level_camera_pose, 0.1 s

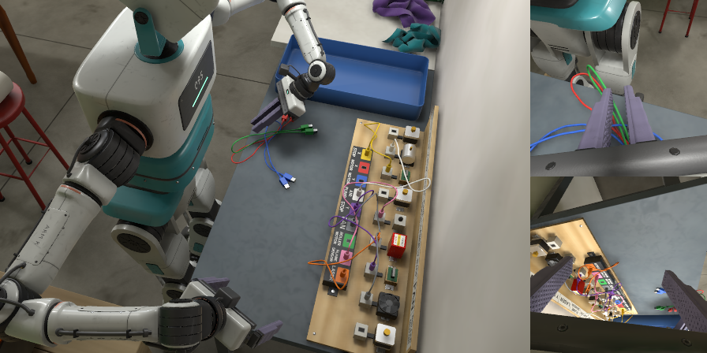R -27 913 365, 37 82 44, -77 0 64, 128. L -20 1064 992, -70 71 -11, -15 0 99, 17. Base. Camera 1124, 0 80 60, 100 -1 0
R493728341537582544423500564128 L495766498430571489485500599017 B500500500

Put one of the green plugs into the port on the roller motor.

L495767497432571481472500596021
